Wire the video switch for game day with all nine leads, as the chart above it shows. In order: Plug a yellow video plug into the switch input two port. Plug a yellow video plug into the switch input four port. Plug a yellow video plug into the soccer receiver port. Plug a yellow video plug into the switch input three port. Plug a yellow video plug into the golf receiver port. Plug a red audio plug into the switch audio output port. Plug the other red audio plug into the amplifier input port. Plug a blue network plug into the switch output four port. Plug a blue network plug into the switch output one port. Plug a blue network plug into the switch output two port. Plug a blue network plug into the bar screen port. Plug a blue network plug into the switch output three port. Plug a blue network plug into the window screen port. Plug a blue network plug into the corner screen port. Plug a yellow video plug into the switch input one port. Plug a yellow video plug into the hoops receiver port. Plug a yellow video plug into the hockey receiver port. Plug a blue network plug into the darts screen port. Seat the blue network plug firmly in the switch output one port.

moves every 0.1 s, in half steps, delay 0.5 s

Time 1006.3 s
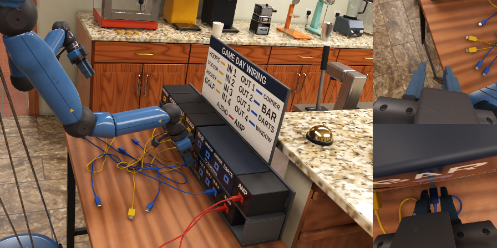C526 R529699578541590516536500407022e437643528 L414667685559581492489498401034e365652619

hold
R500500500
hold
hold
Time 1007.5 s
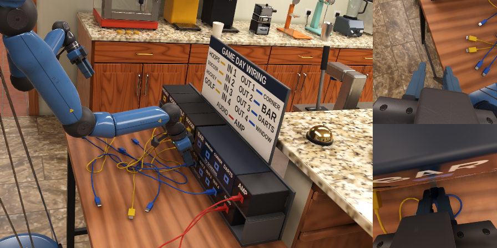C526 R529699578540590516536500407013e438642528 L414667685559581492489498401034e365652619

R531502510
R529502509
R531502510
R532502510
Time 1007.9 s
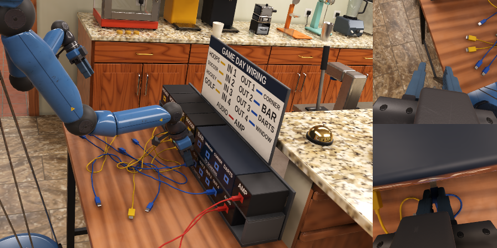C526 R529699578538591515536500407013e440641529 L413667685559580492489498401034e364652619

R534502511
R538502512
R507508503499500502500
hold
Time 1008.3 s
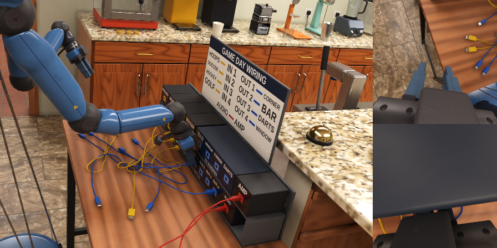C526 R532699579538591515536500407014e442640530 L414667685559580492489498401034e365652619

R507508503500500500500
hold
hold
hold
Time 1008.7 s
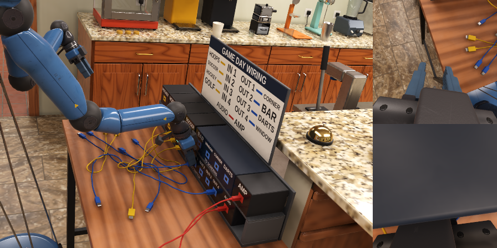C526 R532699579538592515536500407014e442639530 L413667685559580492489498401034e364653619

R507508503
R504508501500500500514
hold
hold
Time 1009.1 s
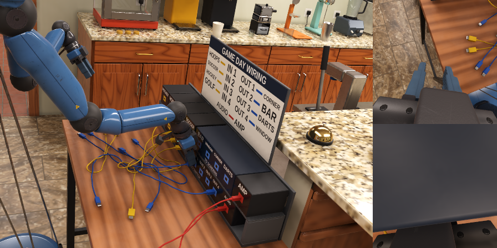C526 R532699579537592514536500407013e442640530 L414667685559580492489498401034e365652619

hold
R504504501
hold
R502500501
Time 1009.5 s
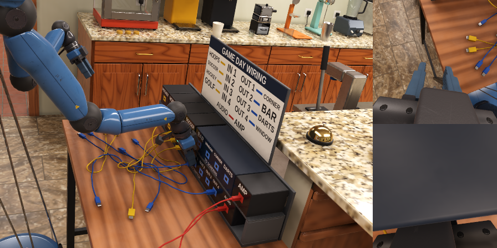C526 R532699579537592514536500407013e442640530 L414667685559581492489498401034e365652619

R494480498
R484454496500498500500
R477428500500492500500
R475408503500488500500
R476398512502482501500
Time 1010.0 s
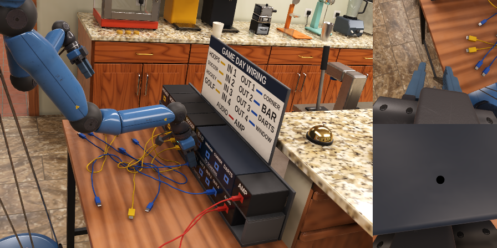C526 R532700579537592514536500407027e442640530 L414667685559581492489498401034e365652619

R474406518501474503500
R469436525499468502500
R466470528499464502500
R461488528501462503500
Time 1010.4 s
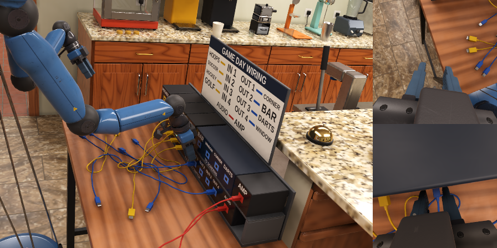C526 R529687579537592516540500408027e438642529 L415667685559581492489498401034e365652619

R460496527502462501500
R460498525500464500500
R460498525499464502500
R461498528501462503500
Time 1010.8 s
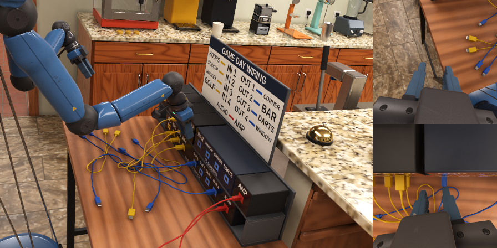C526 R522671584532592523558501418027e438642529 L414667685559581492489498401034e365652619

R462500526501462503500
R462500526500462500500
R462498526500464500500
R460498525501464503500
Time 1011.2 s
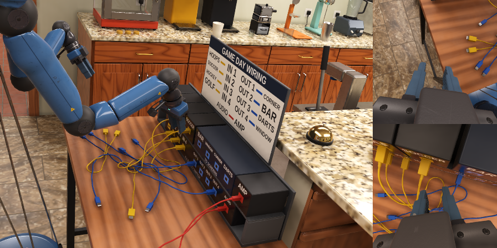C526 R512669590522592532581501441027e436643529 L414667685559581492489498401034e365652619

R460498525502462501500
R462498526500462500500
R462498526500464500500
R460498525499464502500
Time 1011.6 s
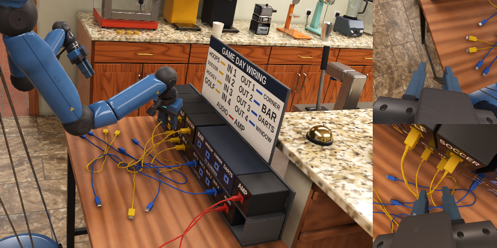C526 R504669596511592538594502466027e436643530 L414667685559581492489498401034e365652619

R460500525499462502500
R460500525502462501500
R460498525502464501500
R462498526500464500500
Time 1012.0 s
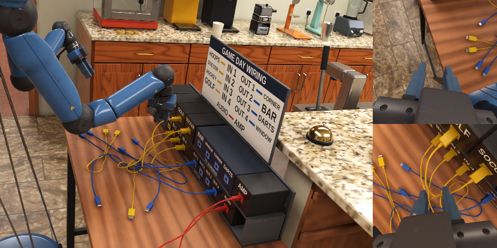C526 R496669601501592539600502491027e436642533 L414667685559581492489498401034e365652619

R462502526500462500500
R461516524500464500500
R461532524500466500500
R469552518500474500500
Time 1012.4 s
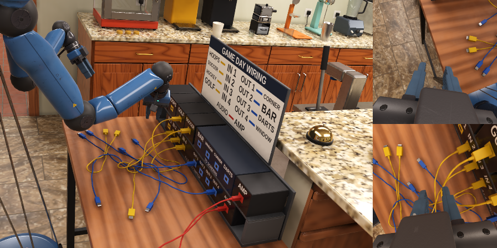C526 R487669607489592539598503520027e436641536 L414667685559581492489498401034e365652619

R479568511500480500500
R484576507500486500500
R487572506502490501500
R490558505502492501500
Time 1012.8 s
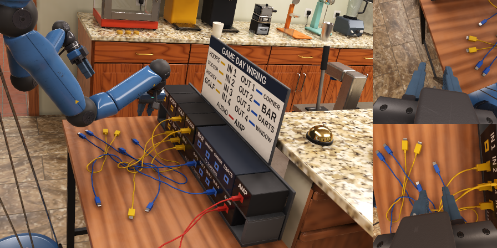C526 R478673613478592533587503549027e435639540 L414667685559581492489498401034e365652619

R492544503500494500500
R495524502
hold
hold
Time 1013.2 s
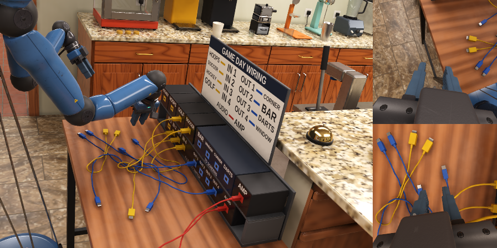C526 R474689616474592530580503560027e434640540 L414667685559581492489498401034e365652619

hold
hold
hold
R502498501
